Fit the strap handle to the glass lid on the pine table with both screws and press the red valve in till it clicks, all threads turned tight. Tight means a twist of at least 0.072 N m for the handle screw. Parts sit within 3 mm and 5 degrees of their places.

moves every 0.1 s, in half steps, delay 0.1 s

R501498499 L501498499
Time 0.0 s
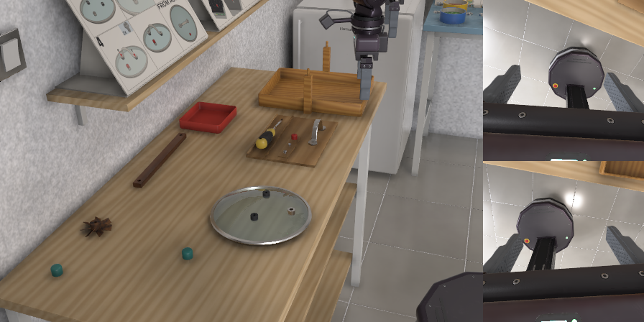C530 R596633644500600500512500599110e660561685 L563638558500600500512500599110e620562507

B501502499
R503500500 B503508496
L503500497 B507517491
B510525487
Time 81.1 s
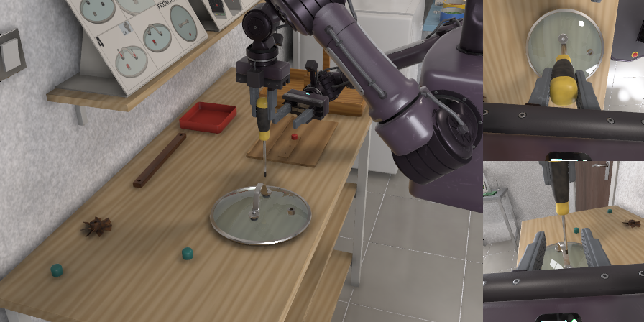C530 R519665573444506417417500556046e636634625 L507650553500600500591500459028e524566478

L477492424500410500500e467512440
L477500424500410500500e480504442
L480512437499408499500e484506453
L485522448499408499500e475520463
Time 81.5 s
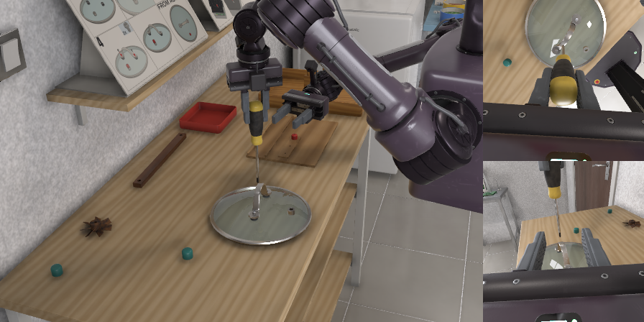C530 R519665572444506417417500556046e636634625 L501647538500600500596500527028e519566464

L490528468499408499500e471528480
L496526487500416500500e475528496
L502516496499448501500e486518502
Le497506506
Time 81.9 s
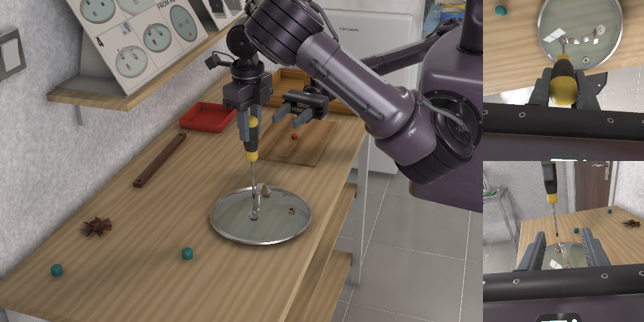C530 R519665573444506417417500556046e636634624 L499654532500600500553500585028e513572458

hold
hold
hold
hold
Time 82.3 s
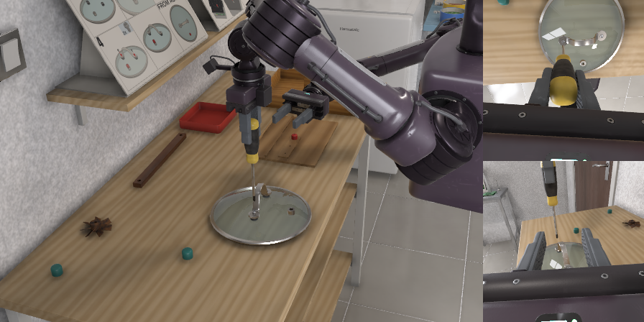C530 R519665572444506417417500556046e636634625 L499654532500600499551501586028e513572458

L499516499501506499500
L499530499501510499500
L499530496501508501500
L499522496501506501500
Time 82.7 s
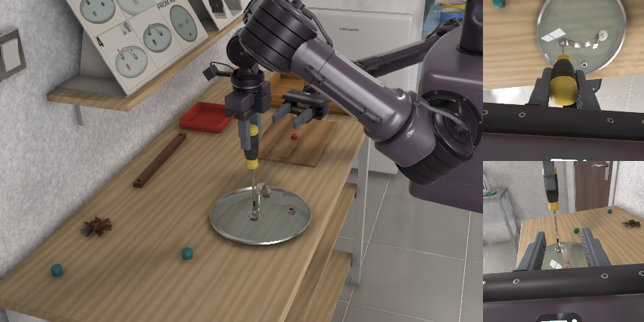C530 R519665573444506417417500556046e636634625 L499659532500600500555500583028e511574458

L502516496
L501512499500508500500
L501506499500544500500
L501504499501582501500e512484508
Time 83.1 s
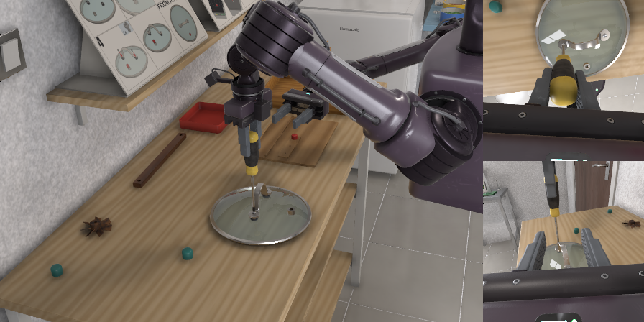C530 R519664572444506417417500556046e636634624 L499661532500600500562500578028e510575459

L502504496501600501500
L502504496501604501500
L502504496500604500500e518480508
L501504499500604500500
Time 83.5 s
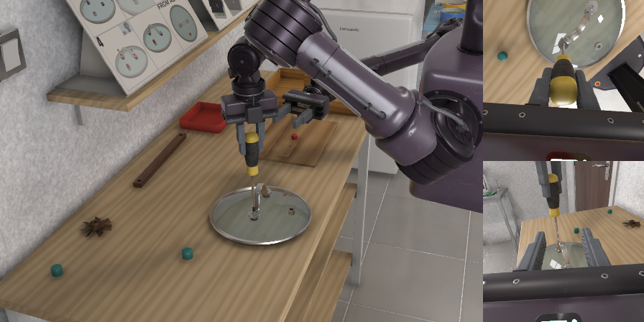C530 R519665572444506417417500556046e636634624 L499661532500600500599500515028e513571459

L503504497501604501500
L502504496501604501500e505494506
L502504496501604501500e497504503
L502504496500604500500
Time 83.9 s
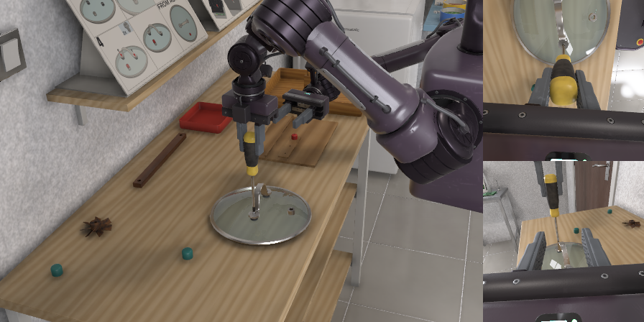C530 R519664572444506417417500556046e636634625 L499661532500600500581500441028e517568460

L500504494500604500500e497502503
L500504494501604501500
L500504494501604501500e499504501
L500504494501606501500
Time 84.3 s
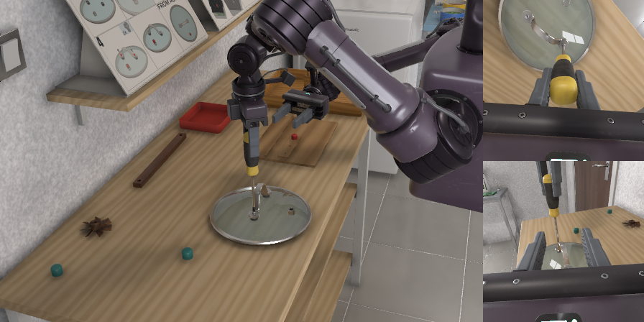C530 R519665572444506417417500556046e636634625 L499661531500600500515500401028e517567460

L499504496501604501500e494506503
L499504496501604501500
L499504496500604500500e496506504
L499504496501604501500e494506503
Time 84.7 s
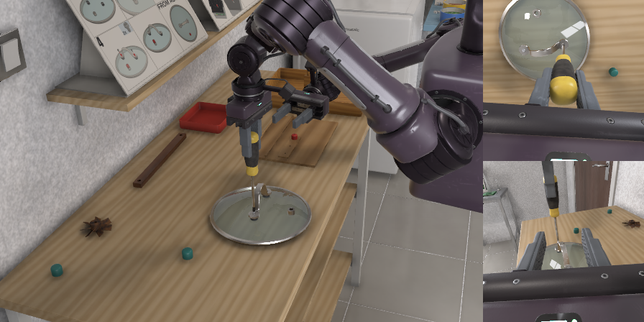C530 R519665572444506417417500556046e636634625 L499661531500600500432500427028e517567460

L499504496501604501500e494506503
L499504496501604501500
L500504497501604501500e498504504
L500504497501604501500e493508504
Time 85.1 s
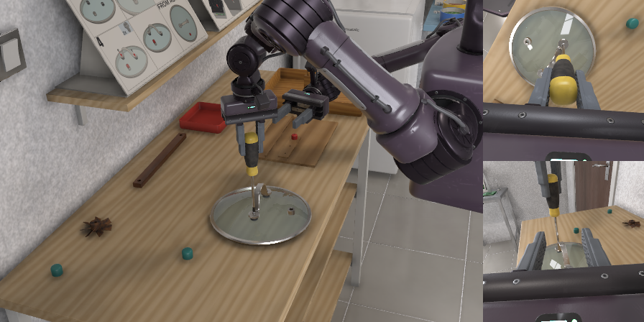C530 R519665572444506417417500556046e636634625 L499661531500600500400500496028e517567459

L499504499500604500500e496504504
L497504497500604500500e497504506
L500504497501604501500
L500502497501604501500e498502504
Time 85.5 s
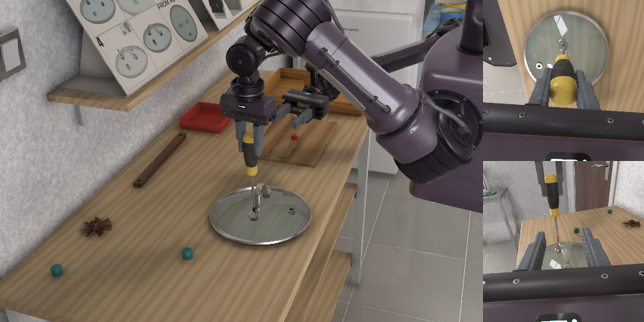C530 R519665572444506417417500556046e636634625 L499661531500600500427500568028e517567460

L500504497501604501500
L499504499500596500500
L500502497500560500500
L500502497501522501500
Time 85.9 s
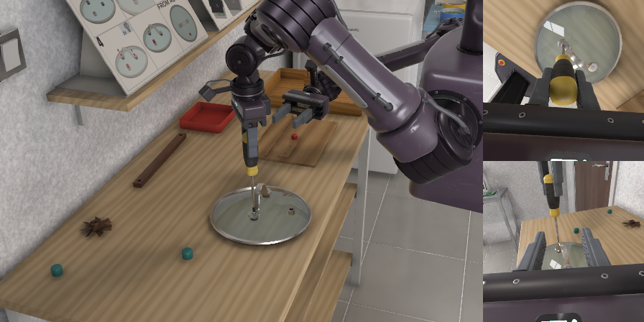C530 R519665572444506417417500556046e636634625 L499661531500600500483500598028e519566461

hold
hold
L500496497500484500500
L500490497500462500500
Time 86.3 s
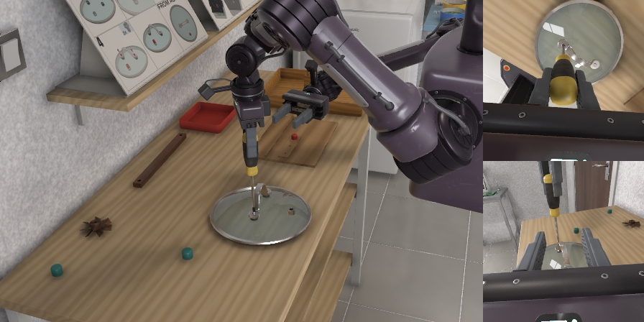C530 R519665572444506417417500556046e636634625 L498661531501600500480500598028e518566460

L502490496499432501500
L504494496499406501500
L502496496500394500500
L502498496500392500500
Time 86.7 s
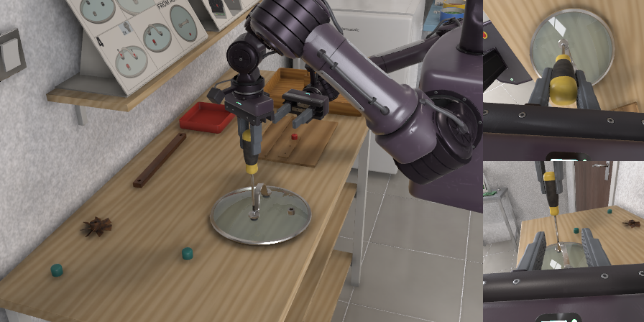C530 R519665573444506417417500556046e636634625 L499660531500600500432500573028e516568459

L502500496500392500500
L503500497500392500500
L503498497500390500500
L503498497500390500500e497506503
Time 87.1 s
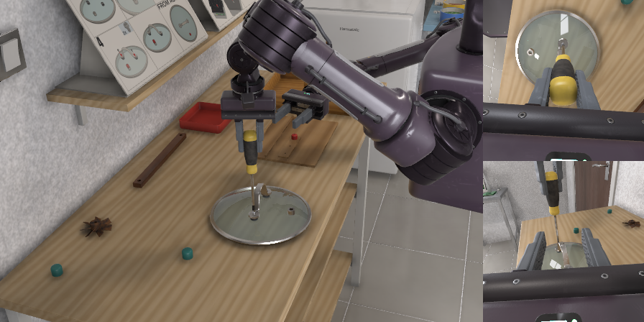C530 R519665572444506417417500556046e636634625 L499660531500600500400500498028e512573458

L502498496500392500500e501498504
L503498497500392500500e503496506
L503500497500390500500e500502506
L503500497500390500500e503498506
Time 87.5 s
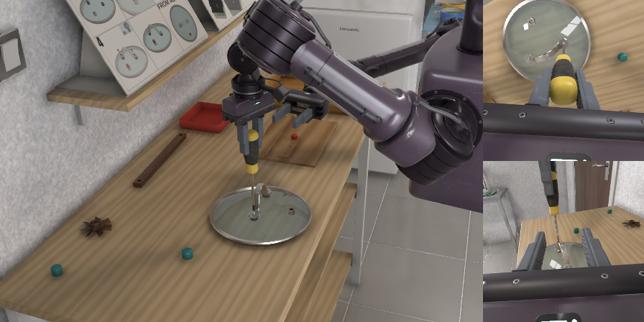C530 R519664573444506417417500556046e636634624 L499660531500600500434500425028e511574458

L501498499500392500500
L501498499500392500500e498502507
L501500499499390499500e501500507
L501498499499390499500e502498509
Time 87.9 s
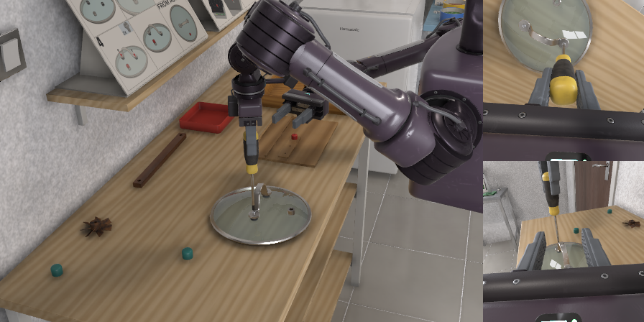C530 R519665572444506417417500556046e636634624 L499660531500600500522500403028e511574458

L501498499500390500500e500502506
L500498497500390500500e497504506
L500498497500392500500e498502507
L500498497500392500500e498502507
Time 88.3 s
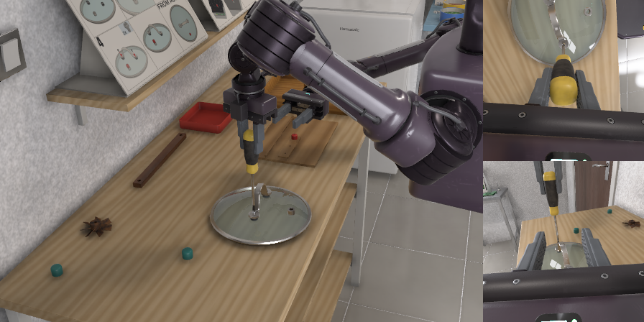C530 R519664573444506417417500556046e636634625 L499660531500600500582500443028e511574458

L500500497500390500500e501500507
L500502497500396500500
L500506497500434500500
L500510497
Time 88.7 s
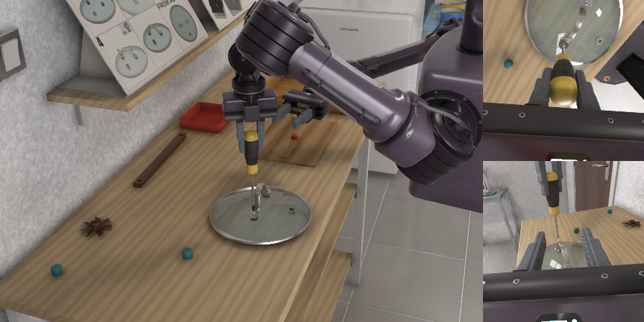C530 R519665573444506417417500556046e636634624 L499661532500600500598500519028e510576458

L501508499500536500500e505494509
L503504497500586500500e515482508
L502504496501608501500
L502504496501612501500
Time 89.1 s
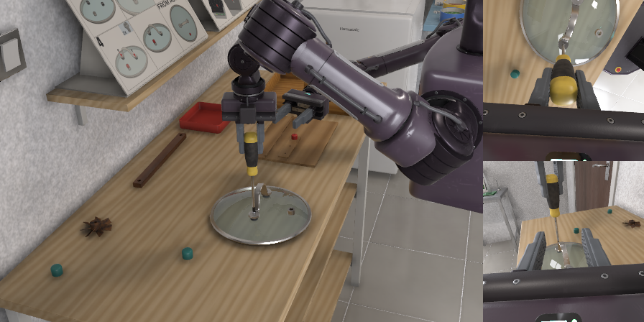C530 R519665572444506417417500556046e636634625 L499661532500600500598500480028e511574459

L502504496500612500500
L502504496500612500500
L502504496501612501500
L500504494501610501500
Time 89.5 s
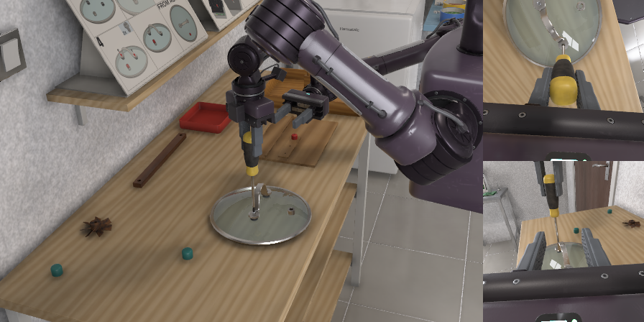C530 R519665573444506417417500556046e636634625 L499661532500600500550500414028e514570459

L500504494501612501500
L500504494501612501500e505492506
L500504497501612501500e496502504
L499504496500612500500e497504506
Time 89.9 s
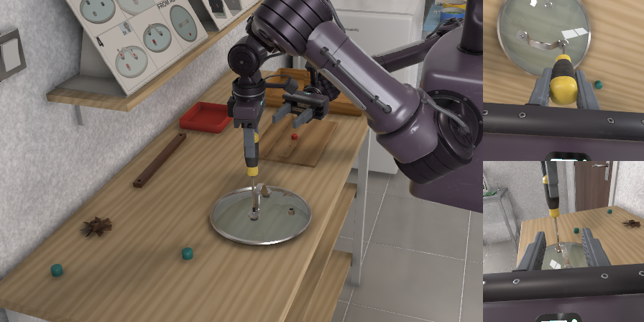C530 R519664573444506417417500556046e636634625 L499662531500600500470500405028e517567460

L499504496500612500500e497504503
L500504494501612501500e496506501
L499504496501610501500
L499504496501610501500e497504503
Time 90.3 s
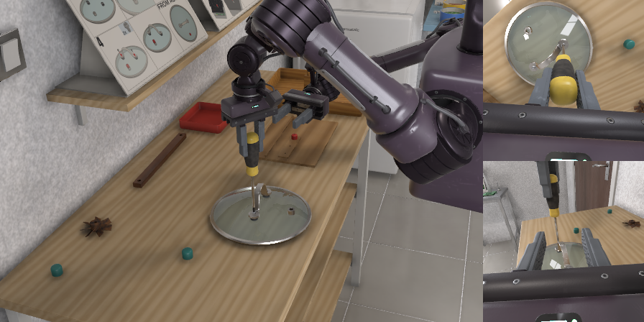C530 R519665572444506417417500556046e636634625 L499662531500600500409500459028e516568460

L500504497501612501500e493508504
L497504497500612500500e496506504
L497504497500612500500
L500504497501612501500e497504503
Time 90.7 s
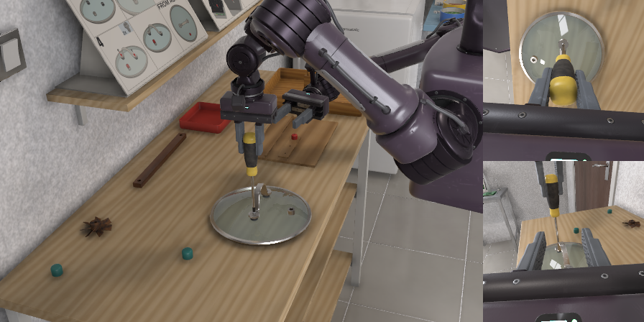C530 R519665572444506417417500556046e636634625 L499662531501600500413501550028e517567460

L500504497501612501500
L500504497501604501500e504496507
L500504497500564500500
L500504497500524500500
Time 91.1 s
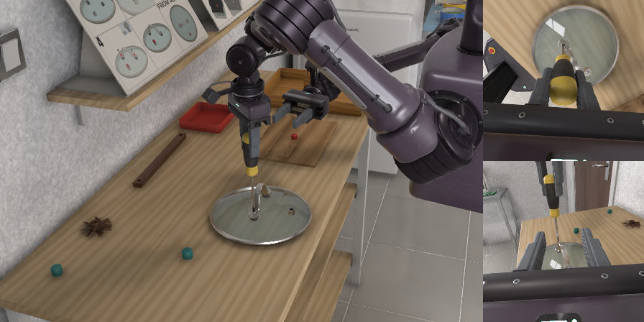C530 R519664572444506417417500556046e636634625 L499662531500600500462500593028e517567460

hold
hold
L502496496501484501500
L502492496500464500500
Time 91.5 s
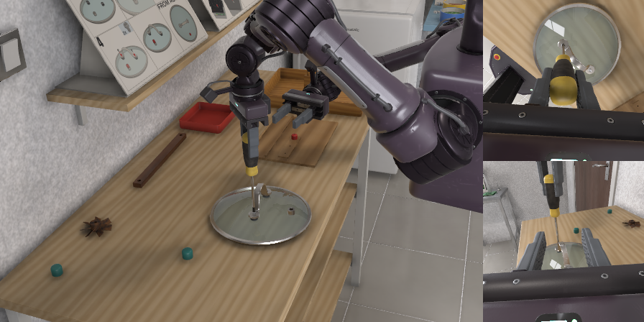C530 R519665573444506417417500556046e636634625 L499661531500600500461500592028e517567460

L500490497500434500500
L502492496500406500500
L502496496500392500500
L502498496500390500500
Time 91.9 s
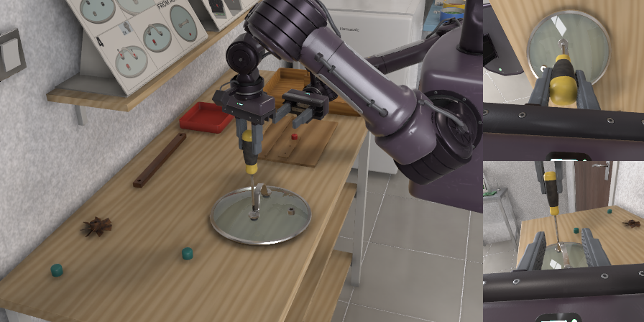C530 R519665573444506417417500556046e636634625 L499660531500600500419500559028e515569459

L503498497500390500500e486518502
L503498497500392500500
L504500496500392500500e487516504
L503500497500390500500e497504506
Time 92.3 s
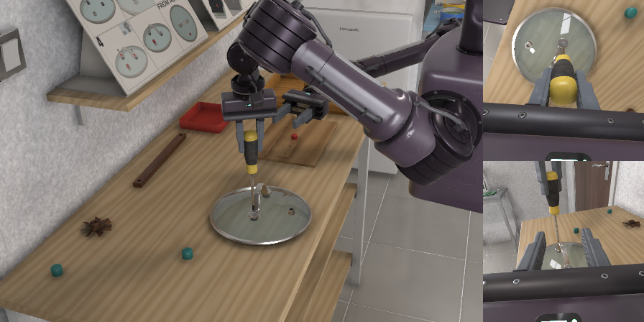C530 R519665573444506417417500556046e636634625 L499660531500600500402500479028e511574458

L503500497500390500500e500500508
L503498497500392500500e501500507
L503498497500392500500
L501498499499390499500e501500507
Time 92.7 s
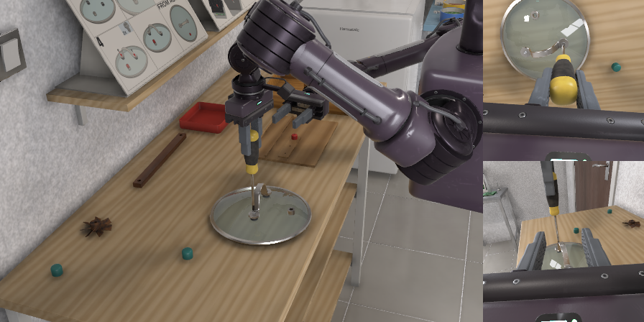C530 R519665572444506417417500556046e636634624 L499660531500600500459500409028e510575457

L501498499499390499500
L501498499500392500500e503496506
L500500497500392500500
L501498499500392500500e501500507
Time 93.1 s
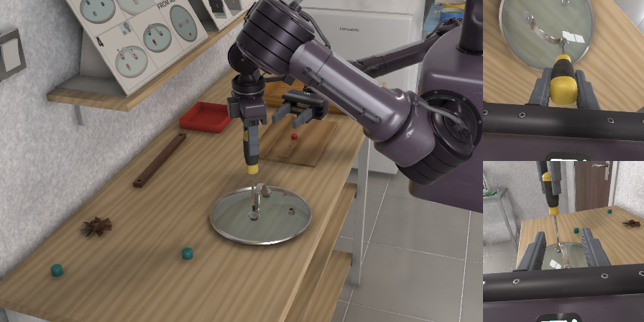C530 R519664573444506417417500556046e636634625 L499660531500600500530500405028e511574458

L501500499500390500500e501500507
L501498499500390500500e501498507
L500498497499390499500e500502506
L500498497499392499500e501500507
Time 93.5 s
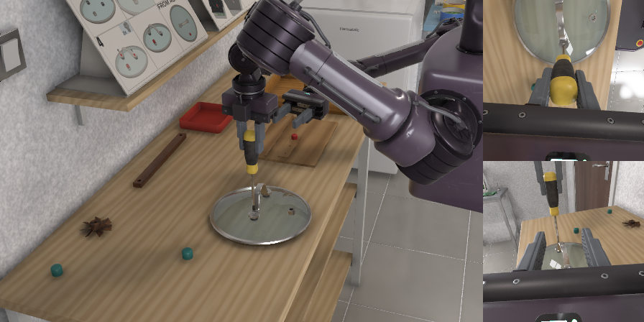C530 R519664573444506417417500556046e636634624 L499660532500600500591500459028e511574458

L500500497500392500500e500502506
L499500499500396500500
L500506497500432500500
L500510497500478500500
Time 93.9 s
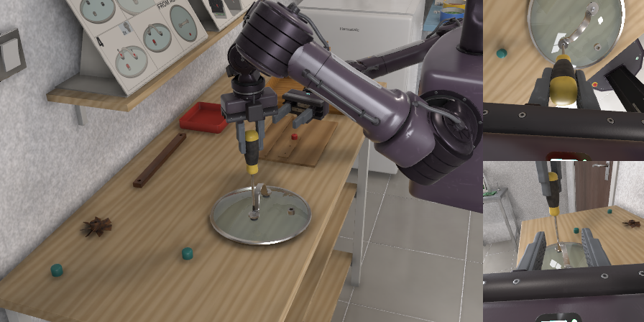C530 R519665573444506417417500556046e636634625 L499661532500600500594500535028e510575458

L502508496500536500500e505494506
L502504496501586501500e514482506
L502504496501608501500
L502504496500612500500
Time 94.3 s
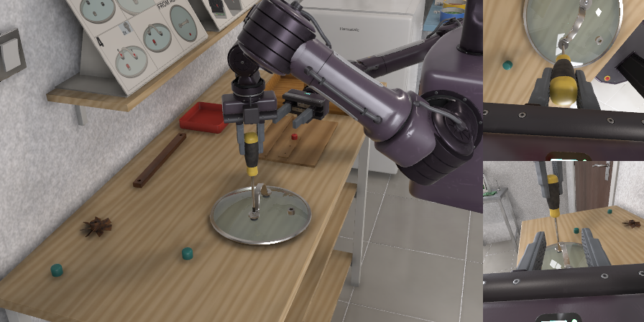C530 R519664572444506417417500556046e636634625 L499662532500600500600500499028e511574459

L502504496500612500500
L502504496501610501500
L502504496501612501500
L502504496501612501500
